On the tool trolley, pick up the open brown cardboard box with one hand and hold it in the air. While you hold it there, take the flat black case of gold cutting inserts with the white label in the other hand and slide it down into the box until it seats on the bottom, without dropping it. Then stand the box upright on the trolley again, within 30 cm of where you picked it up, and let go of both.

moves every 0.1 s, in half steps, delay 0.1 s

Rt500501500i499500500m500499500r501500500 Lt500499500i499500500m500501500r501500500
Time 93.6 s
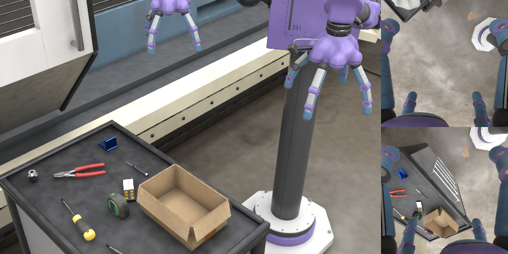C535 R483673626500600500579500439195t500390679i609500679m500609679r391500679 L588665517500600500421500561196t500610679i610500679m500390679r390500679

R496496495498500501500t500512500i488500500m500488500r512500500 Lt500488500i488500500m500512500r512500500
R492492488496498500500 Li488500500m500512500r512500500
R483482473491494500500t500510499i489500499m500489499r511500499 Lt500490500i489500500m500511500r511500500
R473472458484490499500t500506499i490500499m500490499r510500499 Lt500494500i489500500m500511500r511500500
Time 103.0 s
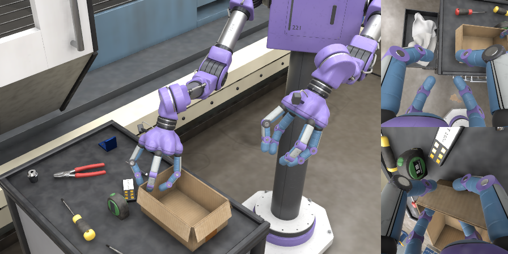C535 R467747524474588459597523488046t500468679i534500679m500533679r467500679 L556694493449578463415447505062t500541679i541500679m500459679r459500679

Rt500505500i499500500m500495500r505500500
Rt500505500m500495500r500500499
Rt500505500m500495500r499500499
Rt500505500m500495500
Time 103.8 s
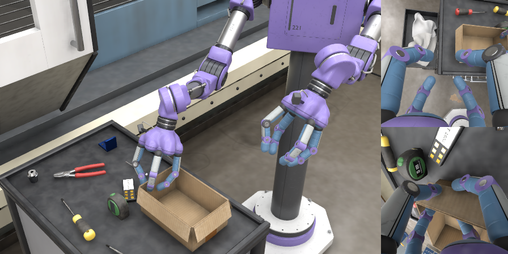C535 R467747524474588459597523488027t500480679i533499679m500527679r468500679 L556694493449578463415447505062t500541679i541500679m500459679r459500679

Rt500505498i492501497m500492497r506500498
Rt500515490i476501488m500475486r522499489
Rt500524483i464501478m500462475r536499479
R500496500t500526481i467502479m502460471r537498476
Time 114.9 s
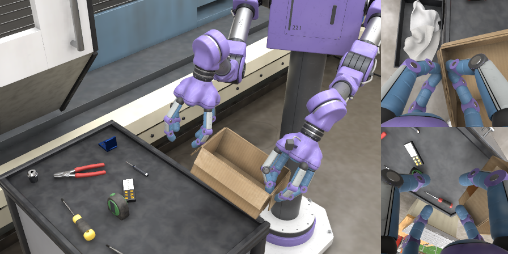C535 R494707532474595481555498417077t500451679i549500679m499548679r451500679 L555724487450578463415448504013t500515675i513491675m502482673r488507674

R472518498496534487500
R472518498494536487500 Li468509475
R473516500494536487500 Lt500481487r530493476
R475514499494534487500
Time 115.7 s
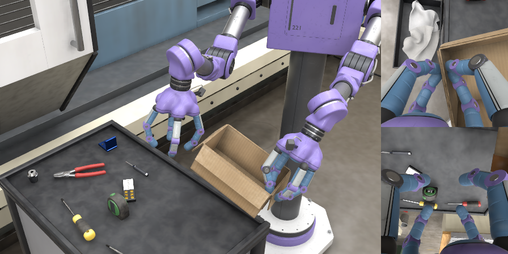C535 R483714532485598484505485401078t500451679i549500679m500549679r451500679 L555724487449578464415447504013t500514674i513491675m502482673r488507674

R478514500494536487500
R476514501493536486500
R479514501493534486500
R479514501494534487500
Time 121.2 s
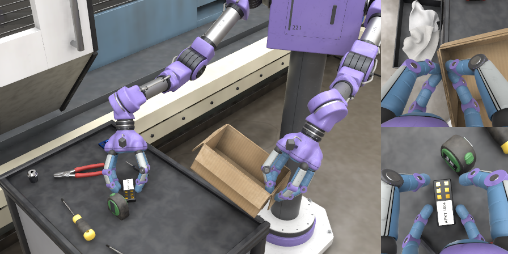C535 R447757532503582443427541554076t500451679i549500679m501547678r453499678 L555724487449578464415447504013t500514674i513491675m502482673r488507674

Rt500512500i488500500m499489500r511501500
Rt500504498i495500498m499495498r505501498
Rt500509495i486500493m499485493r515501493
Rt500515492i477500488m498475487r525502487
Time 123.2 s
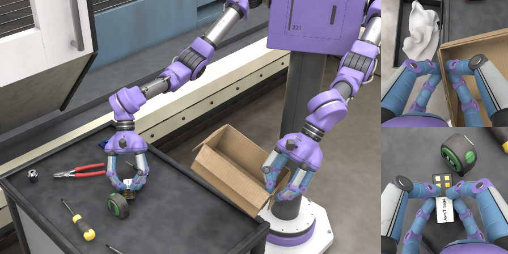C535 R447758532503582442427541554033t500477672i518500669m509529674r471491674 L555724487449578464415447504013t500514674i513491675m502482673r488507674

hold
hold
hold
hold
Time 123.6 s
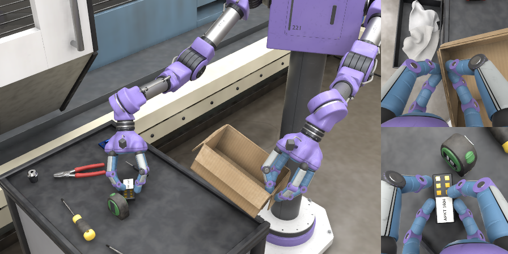C535 R447758532503582442427541554054t500455679i520500671m508529674r471491675 L555724487449578464415447504013t500514674i513491675m502482673r488507674

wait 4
R500488500 L502500499499500498500
R500472500 L504498500498502496500
R504454500500498500500 L508498498498504492500
R511442499500496500500 L513498496497506488500
R518424496500492500500 L520498495497508484500
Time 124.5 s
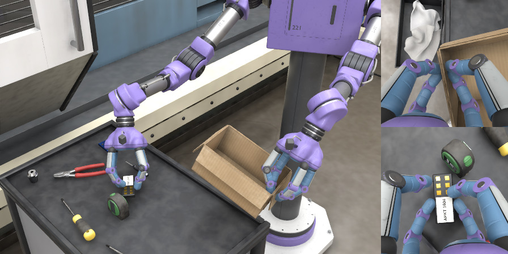C535 R448753532503582442426541554054t500455679i520500671m508529674r471491675 L556724487451579463414450506013t500514674i513491675m502482673r488507674

R526410494500490500500 L524496495496510482500
R538404491499488498500 L527496491494512478500
R548408490499486498500 L528498493493514477500
R565416487499484498500 L528496493494512478500
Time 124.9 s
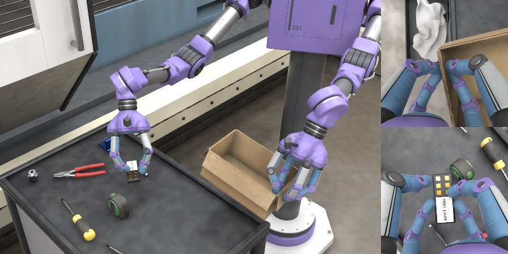C535 R453736531507581442423541549054t500455679i520500671m508529674r471491675 L561724486460584464409462514013t500514674i513491675m502482673r488507674

R577428485499482498500 L526498494497510479500
R587442483499482498500 L521496492496508482500
R592452483499482498500 L516498497496508487500
R597456480499480498500 L511498499497506490500
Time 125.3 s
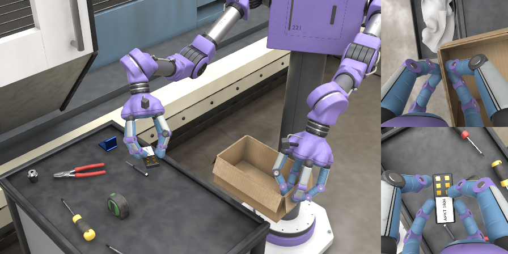C535 R469720528514581442418542539054t500455679i520500671m508529674r471491675 L566723484470588463405477523013t500514674i513491675m502482673r488507674

R599456479499480498500 L506500499
R599458479499480498500
R597460480499480498500
R599464479499480498500 L500500500500500500500
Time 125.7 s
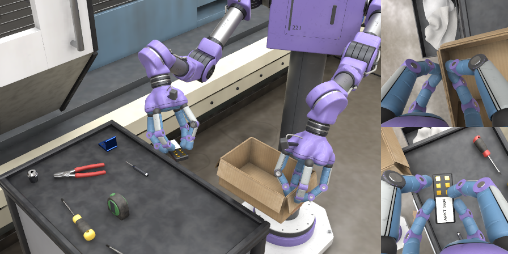C535 R489711524522580444414543527054t500455679i520500671m508529674r471491675 L568723484473589463405482526013t500514674i513491675m502482673r488507674

R601468478499480498500
R603474479499478498500
R603480479499478498500
R603488479499478498500
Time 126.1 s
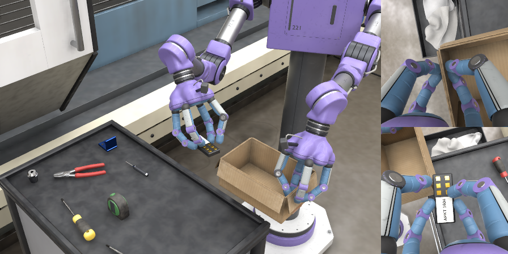C535 R508705521529579446411543516054t500455679i520500671m508529674r471491675 L568723484473589462405482526013t500514674i513491675m502482673r488507674

R603494479499478498500
R603500479499478498500
R599500479497478499500
R587502483497480499500
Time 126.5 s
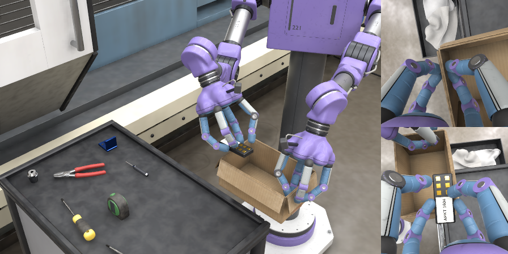C535 R532703516539579452410544499054t500455679i520500671m508529674r471491675 L568723484473589462405482526013t500514674i513491675m502482673r488507674

R571502486499484498500
R548500490499490498500
R531500494499494498500
hold
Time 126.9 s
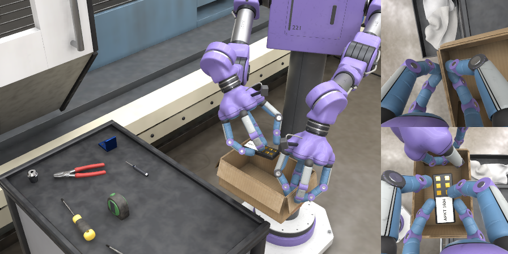C535 R548703513545578456411544488054t500455679i520500671m508529674r471491675 L568723484473589462405482526013t500514674i513491675m502482673r488507674

hold
hold
R500500500
hold
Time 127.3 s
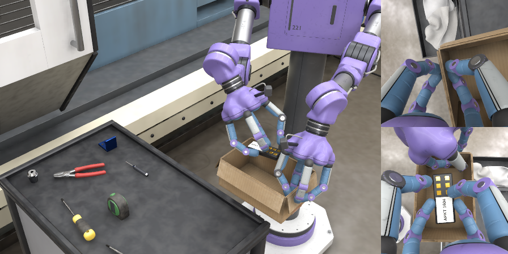C535 R550703512546577456412545487054t500455679i520500671m508529674r471491675 L568723484473589462405482526013t500514674i513491675m502482673r488507674

R502504499
R504514498501500502500
R506532495
R511552490501500502500
R515564486501500502500
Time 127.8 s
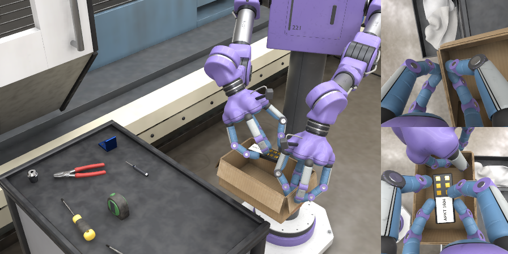C535 R550707512545578457411544487054t500455679i520500671m508529674r471491675 L568723484473589462405482526013t500514674i513491675m502482673r488507674

R517570485
R517570485
R515570484
R515562486
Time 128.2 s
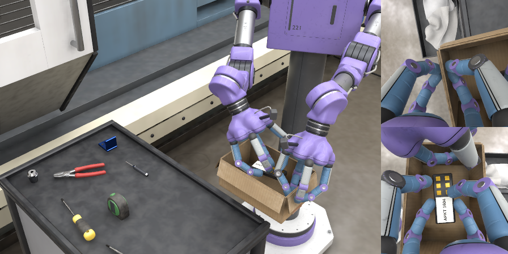C535 R554721509545579457411544487054t500455679i520500671m508529674r471491675 L568723484473589462405482526013t500514674i513491675m502482673r488507674

R513550489
R509536491
R505528493
R506522495
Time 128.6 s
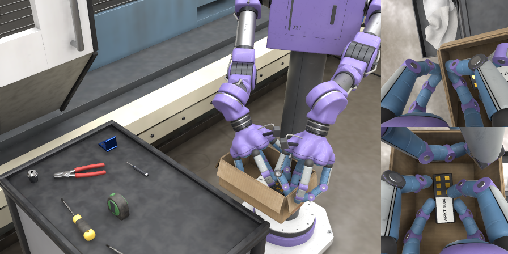C535 R556732506544579457411544487054t500455679i520500671m508529674r471491675 L568723484473589462405482526013t500514674i513491675m502482673r488507674

R505518496
R504512498
R500506500
hold
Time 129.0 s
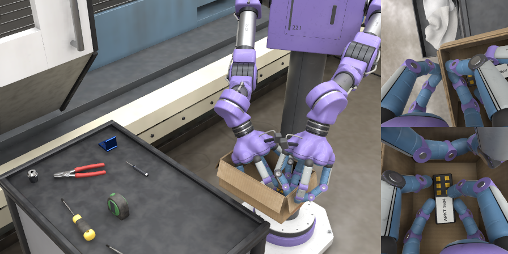C535 R557736505544579457411543487054t500455679i520500671m509529674r471491675 L568723484473589462405482526013t500514674i513491675m502482672r488507674

hold
R500500500m496494498r506504498
Rm500499500r501500500
Rt500498500i502500500m500502500r498500500
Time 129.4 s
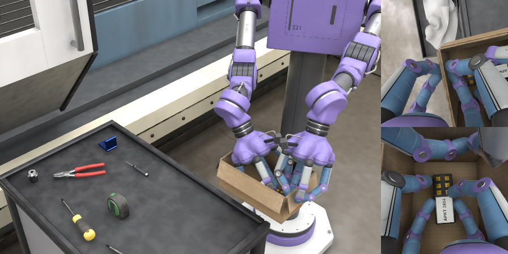C535 R557736505544579457411543487054t500455679i520500671m509529674r471491675 L568723484473589462405482526013t500514674i513491675m502482672r488507674

Ri503500501m499503500r497501500
Rt500501500
Ri502500500
hold
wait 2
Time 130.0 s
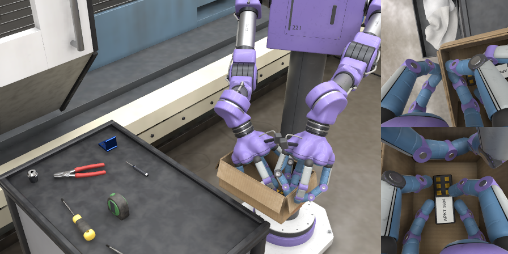C535 R557736505544579457411543487057t500456679i523500671m509532674r467491675 L568723484473589462405482526013t500514674i513491675m502482673r488507674

Rm499501500
hold
hold
hold
hold
hold
hold
Rm499501501
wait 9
Rm500501500
hold
hold
hold
hold
hold
Rm499501500
hold
hold
hold
hold
hold
hold
Rm499501501
hold
hold
hold
hold
Rm500501501
hold
hold
hold
hold
Rm499500500
hold
hold
Rt500496500i513500504m497510502r491503501
Ri518500506m495515503r489505503
Ri519500506m494518504r489506503
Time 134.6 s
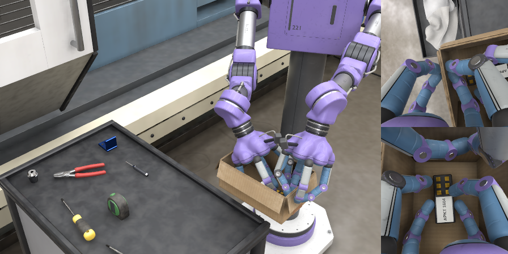C535 R557736505544579457411543487059t500455679i526500672m508534675r465492675 L568723484473588462405482526013t500514675i513491675m502482672r488507674

Ri513500504m493517504r492505502
Ri508500502m492515503r494505501
Rm491513503r494504501
Ri503500501
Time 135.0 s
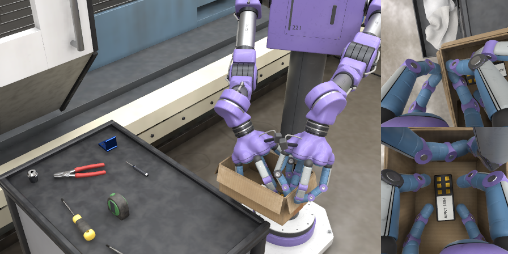C535 R557736505544578457411543487075t500452679i545500678m503547678r454499678 L568724484473588462405483526013t500515675i513491675m502482672r488507675

Rm493509503r499500501
Rr501499500
Rm495507502
Rm496506501
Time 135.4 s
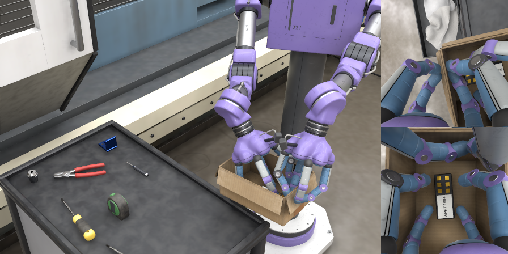C535 R557736505544578457411543487079t500452679i547500679m499551679r451501679 L568724484474588462405483526014t500515675i513491675m502482672r488507675

Rm496505501
R499506503m497504501
R497504504503502501500 Lt500479485i468509475r531493475
R496496506m497504501
R495484507m497504501
R491466509m497503501
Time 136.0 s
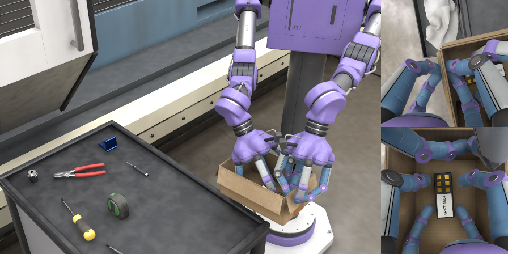C535 R557735506543579457410543488078t500452679i548500679m499550679r452500679 L568724483474588461405483526014t500515675i513491675m502482672r488507675

R486446513m498502501
R482428518m501500500
R482426518m503496499 Lt500481487
R490450511m503496499
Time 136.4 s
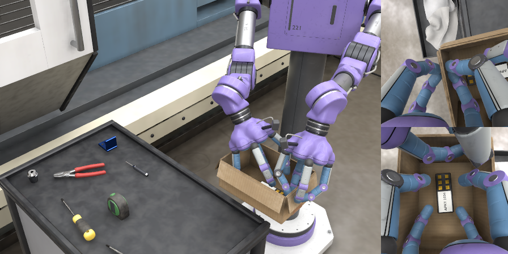C535 R554725508543579457410543488081t500452679i548500679m497552680r452500679 L568723484473588462405482526013t500514674i513491675m502482673r488507674

R497480504m502496499
Lm499524483
hold
hold
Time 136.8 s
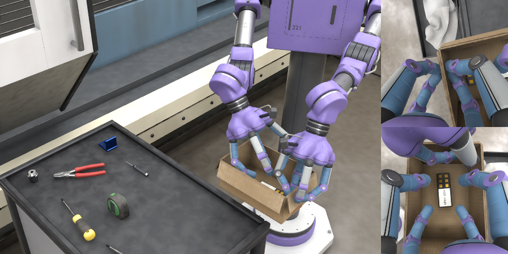C535 R553719510543579457410543488077t500452679i548500679m500548679r452500679 L568723484473588462405482526013t500514674i513491675m502482672r488507674

R491462509499498498500t500505500i495500500m500495500r505500500
R480430518498498501500
R471422527501502511500t500505500i495500500m500495500r505500500
R471444532505504520500t500503499i496500499m500496499r504500499
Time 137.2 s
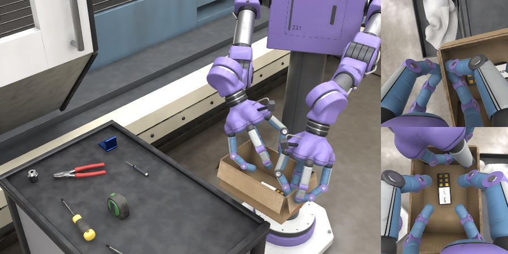C535 R551711512544579457410543487069t500456679i544500679m500545679r455500679 L568723484473589462405482526013t500514674i513491675m502482672r488507674

R471468532509504527500t500509497i487500496m500487496r513500496
R470488530509506533500t500503499i495500499m500495499r505500499
R472498529508506536500t500507498i490500497m500490497r510500497
R472500529508506536500t500496502i506500502m500506502r494500502
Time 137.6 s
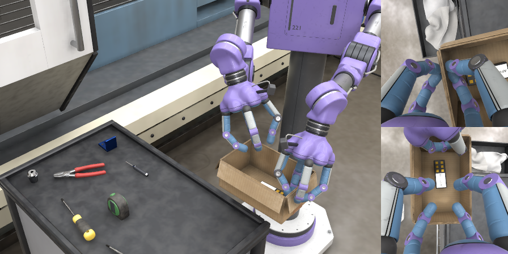C535 R544704518527587459404526492053t500463677i535500676m500535677r464500676 L568723484473589462405482526013t500514674i513491675m502482672r488507674

R472500529510508535500
R472502529511508537500
R473502531511508537500r497500501
R473506531508508536500
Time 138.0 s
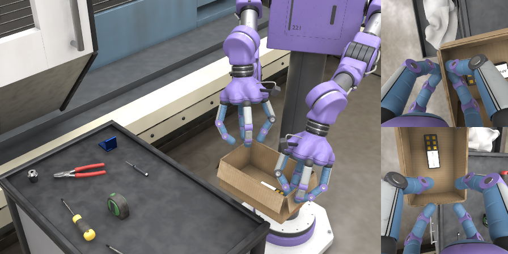C535 R538704524506593463400505497060t500460679i539500678m500539678r460500678 L568723484473589462405482526013t500514674i513491675m502482672r488507674

R472520525508506534500
R475538517509506527500
R483558506506504517500
R489568496
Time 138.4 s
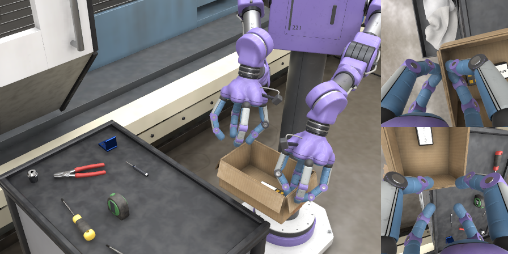C535 R530708530480593469402480502062t500459679i541500678m500541678r459500679 L568723484473589462405482526013t500514674i513491675m502482672r488507674

R494566492
R494552492
R496536495
R496526497
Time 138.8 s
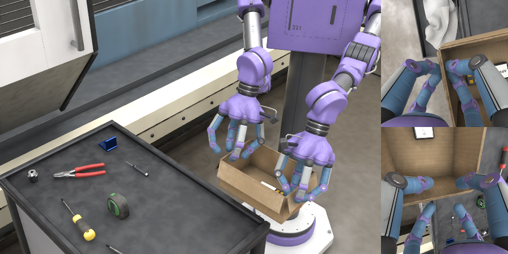C535 R528721529477593470403477502062t500459679i541500678m500541678r459500679 L568723484473589462405482526013t500514674i513491675m502482672r488507674

R499514498
hold
hold
Rt500505500i496500500m500496500r504500500
